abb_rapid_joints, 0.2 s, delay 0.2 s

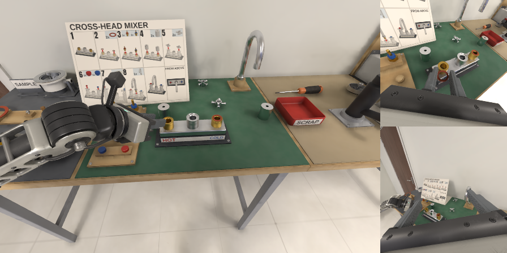R joints 23 51 50 130 -76 84 -5, 335 -317 389, 79 62 -7, 62 -78 11, 110. L joints 44 48 -51 133 -144 64 37, 454 84 104, 68 -47 -57, -57 -82 -1, 27. Torso joints 372. Base. Head -1 44. Camera 122 -1 399, 72 -1 -69, -2 -100 0
T_ROB_R: MoveAbsJ [23.0,50.9,50.3,129.9,-76.3,84.4,-4.9], vmax, fine, tool0;
T_ROB_R: g_MoveTo 110.0;
T_ROB_L: MoveAbsJ [43.9,48.4,-51.4,132.7,-143.8,63.6,37.4], vmax, fine, tool0;
T_ROB_L: g_MoveTo 27.2;
Set_torso [372.1];
Set_base [0.0,0.0,0.0];
Set_head [-1.0,43.9];

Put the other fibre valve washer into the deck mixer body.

T_ROB_L: MoveAbsJ [45.7,42.0,-53.5,124.9,-145.4,62.7,35.0], vmax, fine, tool0;
T_ROB_L: g_MoveTo 23.5;
